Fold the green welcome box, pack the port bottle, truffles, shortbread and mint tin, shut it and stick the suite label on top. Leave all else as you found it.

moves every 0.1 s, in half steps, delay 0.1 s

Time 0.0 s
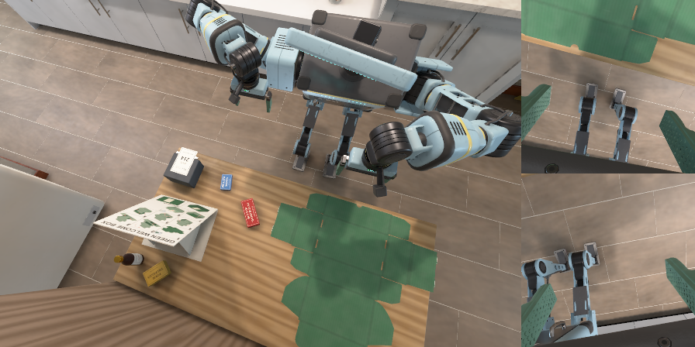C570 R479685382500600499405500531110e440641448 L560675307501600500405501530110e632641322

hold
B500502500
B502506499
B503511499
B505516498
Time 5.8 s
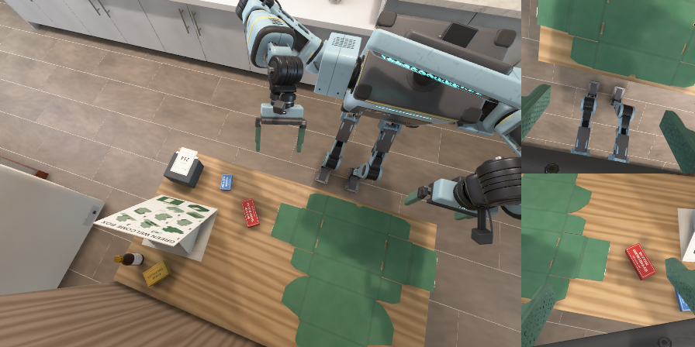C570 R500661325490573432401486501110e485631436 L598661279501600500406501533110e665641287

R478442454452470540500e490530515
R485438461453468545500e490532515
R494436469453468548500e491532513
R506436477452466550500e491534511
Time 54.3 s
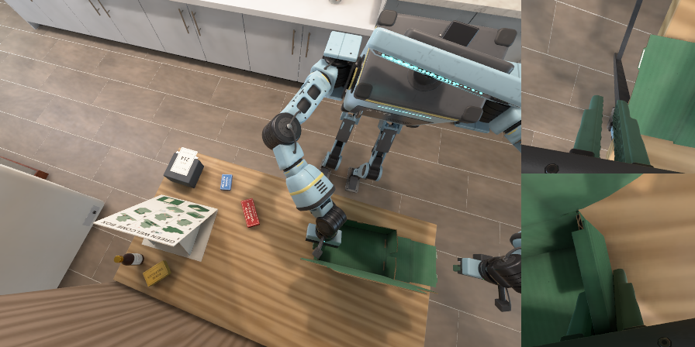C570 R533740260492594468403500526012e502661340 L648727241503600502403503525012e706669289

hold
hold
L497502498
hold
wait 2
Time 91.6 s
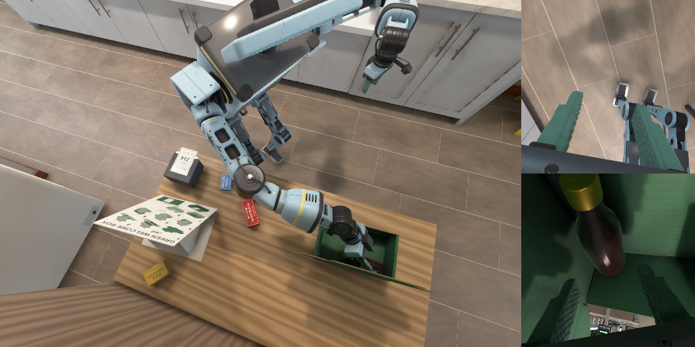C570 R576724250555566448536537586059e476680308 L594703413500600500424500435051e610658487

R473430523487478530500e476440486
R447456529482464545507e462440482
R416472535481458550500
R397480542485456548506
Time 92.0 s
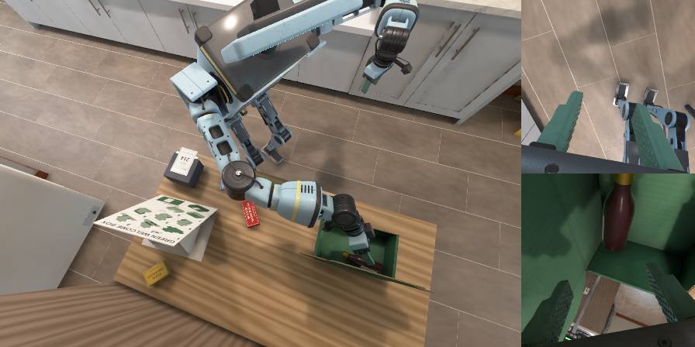C570 R568710256547573451508552585074e470667304 L594703413500600500424500435051e610658487

R389488544489458541500
R388490545493462536505
R387496547494464534500
R388498545495464533505
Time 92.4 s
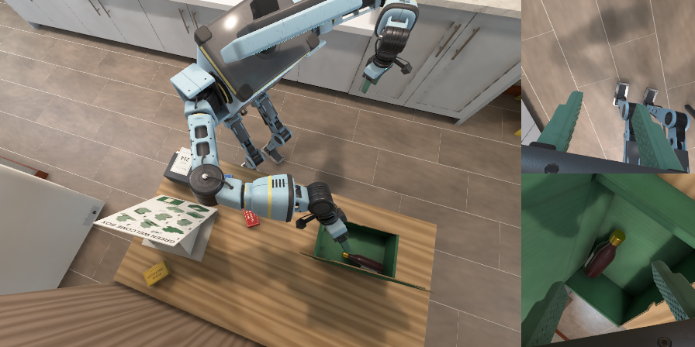C570 R545707266538582458467555577085e450659299 L594703413500600500424500435051e610658487

R388498545497464529500e407482498
R388498545498464528505e407488503
R388500545501462527500e406496507
R388502545502462526505e407500513
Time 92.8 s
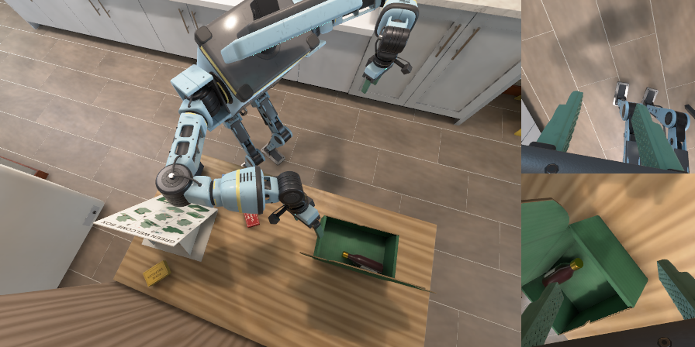C570 R523707275531588463440548564095e430656299 L594703413500600500424500435051e610659487

R388502545501462524500e407506517
R388502545502460523505e408512523
R386502544503458524500e406514529
R386504544503456524504
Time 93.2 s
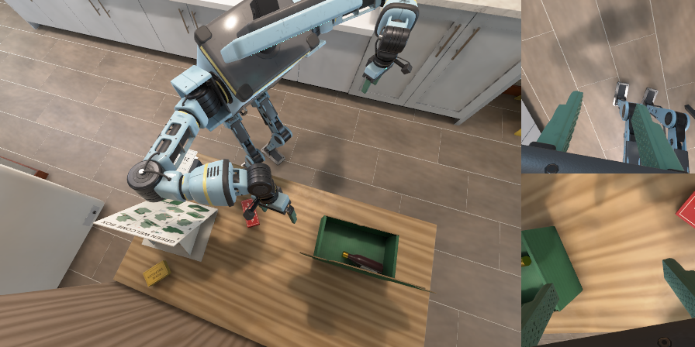C570 R496707287524593473414533539105e409657303 L594703413500600500424500435051e610658487

R388504545504454522500
R388504545506450523500
R388504545506444523500
R391504545507438522500
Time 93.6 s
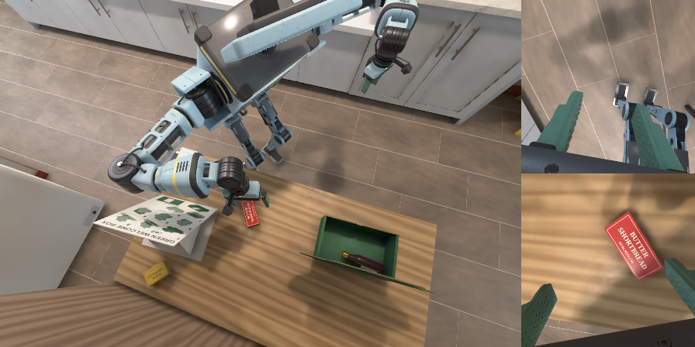C570 R472707297516597483402517505109e389663311 L594703413500600500424500435051e610658487

R401504540509434523500
R415504534511430524500
R437504525513428521500
R460502517512432518500
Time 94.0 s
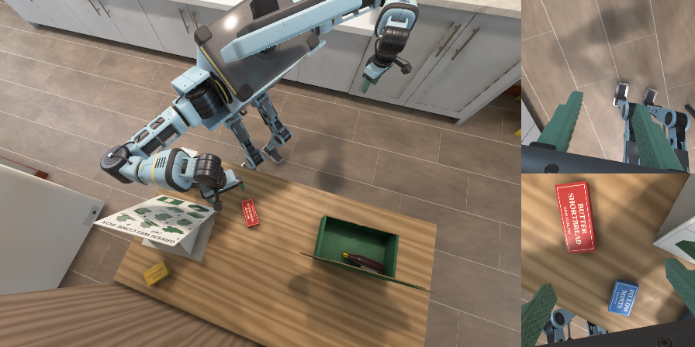C570 R452708306505600495410503456109e376670322 L594703413500600500424500435051e610658487

R481502507508458510500
R494500501502486504500
hold
hold
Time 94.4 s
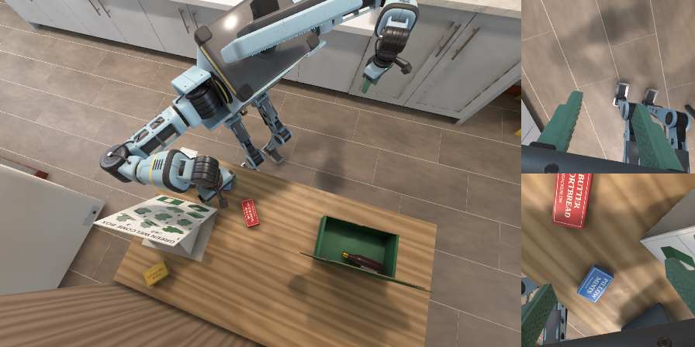C570 R448708307500600500424500434109e375671323 L594703413500600500424500435051e610658487

hold
B496499501
B489496502
B481493503
B473490505
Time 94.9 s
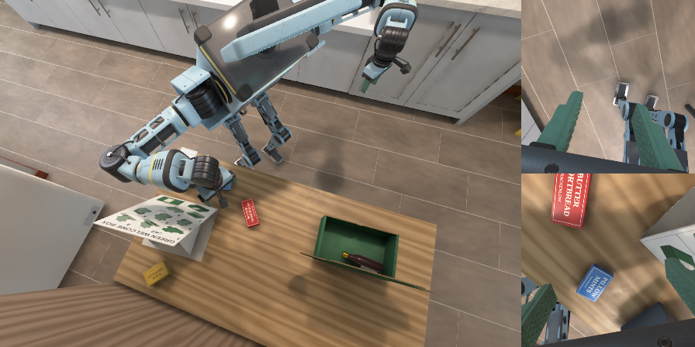C570 R447708308500600500424500435109e374671324 L593704414500600500424500435051e608658489

B466487506
B460484507
B455482509
B449480510
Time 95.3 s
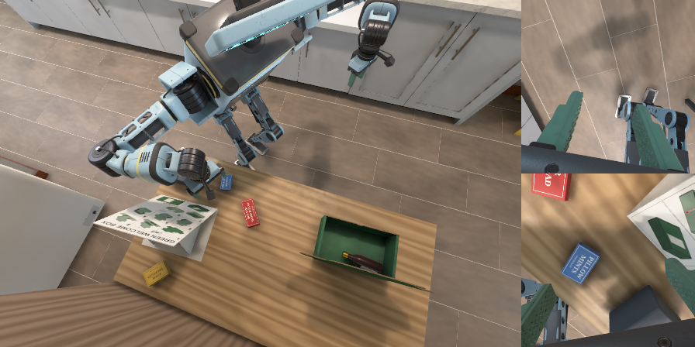C570 R436708315500600500425500433109e362671329 L579704423500600500425500434051e594658498

B445478510
B441476511
B438476512
B436475512
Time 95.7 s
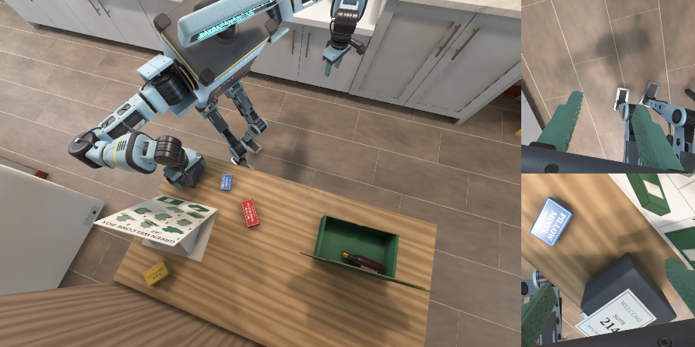C570 R417708326500600500428500431109e343671338 L556703438500600500427500431051e569658514

B435474512
B435474512
B436475512
B438476512
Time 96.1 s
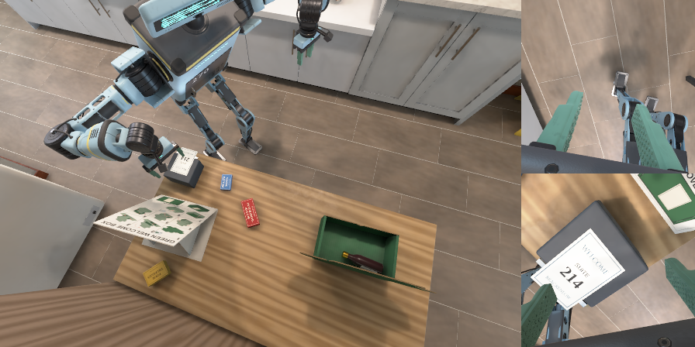C570 R396708336500600500430500429109e319671347 L532703454500600500430500429051e538658531

B441477511
B445478510
B449480509
B454482509
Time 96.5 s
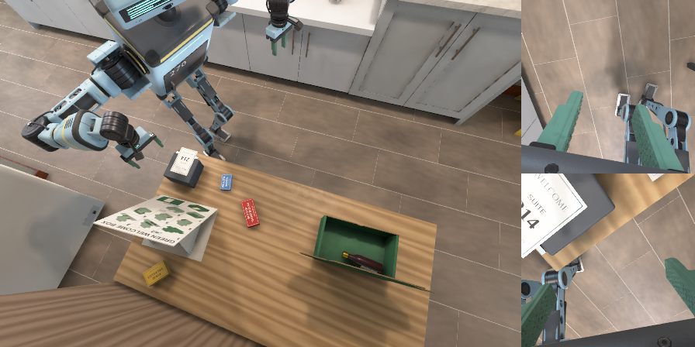C570 R372708348500600500433500426109e297671355 L503703471500600500432500426051e510658546

B460484508
B466487506
B473490505
B481493504
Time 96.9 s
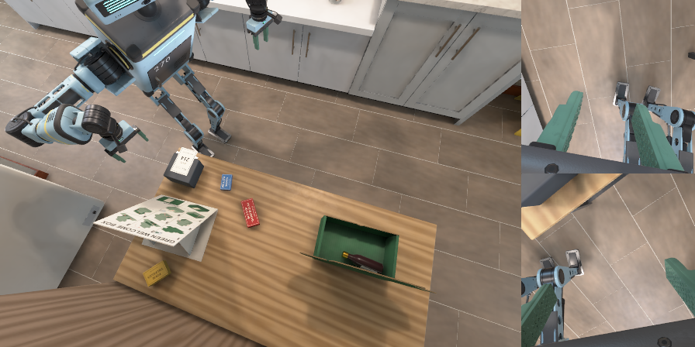C570 R356708355500600500434500424109e282671360 L485703480500600500434500425051e490658556

B489495502
hold
B499498501
B500496502
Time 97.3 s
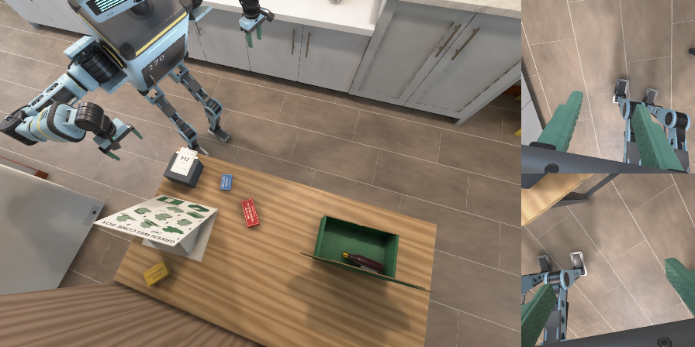C570 R351708357500600500435500424109e277671361 L479703483500600500435500424051e484658559

B499492503
B499488503
B498484504
B498481506
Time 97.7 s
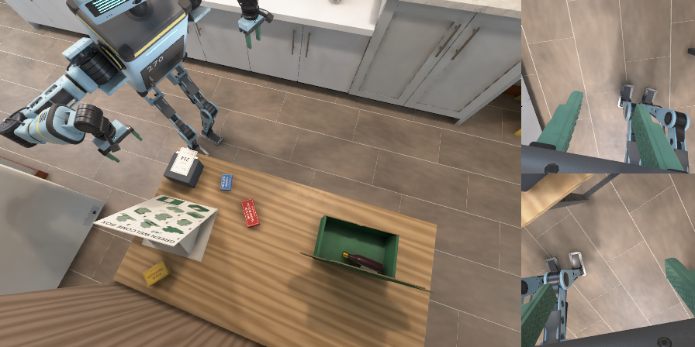C570 R351708354500600500436500423109e276671358 L477703482500600500435500424051e481658558

B498479507
B498476507
B498474508
B498472509
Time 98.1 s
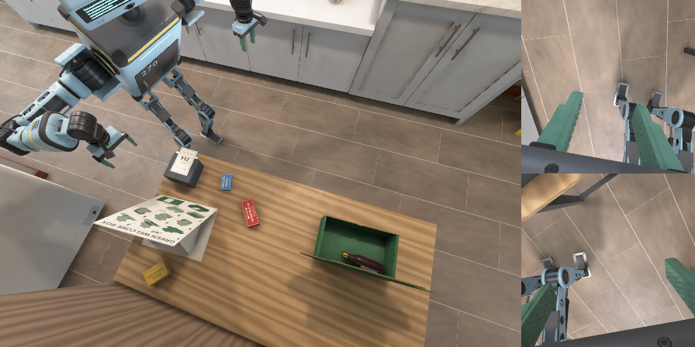C570 R347708348500600500437500422109e272671350 L471703478500600500437500423051e473658554

B498469509
B498467510
B497465511
B497464511
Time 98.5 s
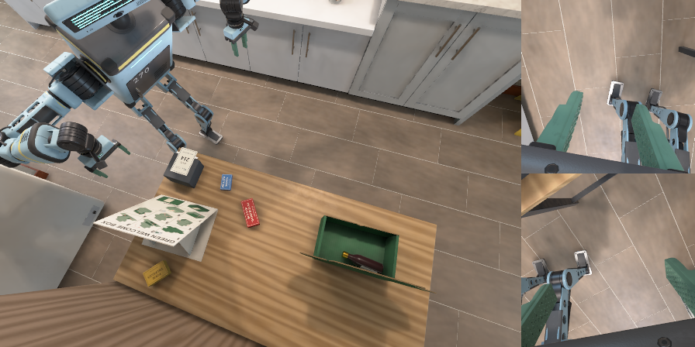C570 R341708338500600500439500420109e266671338 L462703471500600500439500421051e462658547

B497463511
B498462511
B498462512
B497461512
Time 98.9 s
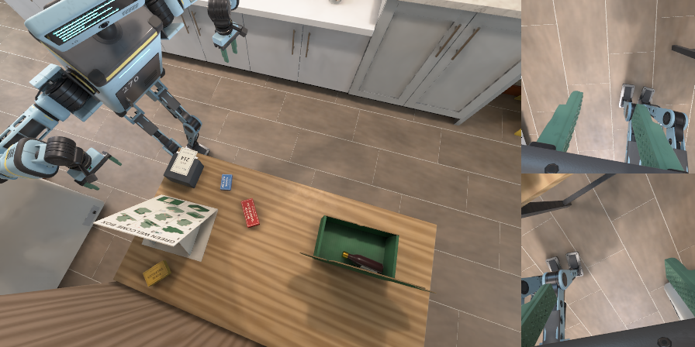C570 R335708326500600500442500418109e260671323 L451703463500600500442500419051e449658539

B497461512
B497462512
B497462512
B497463511
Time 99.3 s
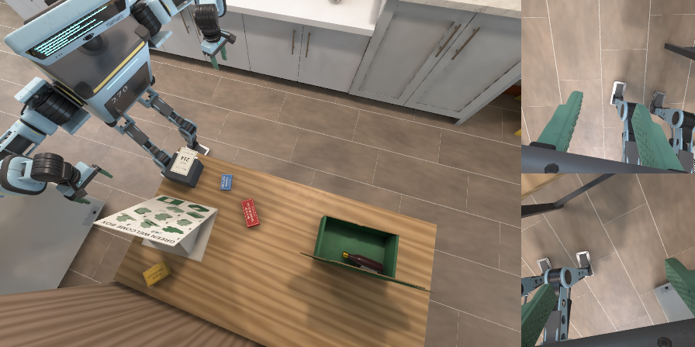C570 R329708313500600500445500416109e254671308 L439703454500600500445500417051e435658530

B498465511
B498466510
B498467510
B498469509
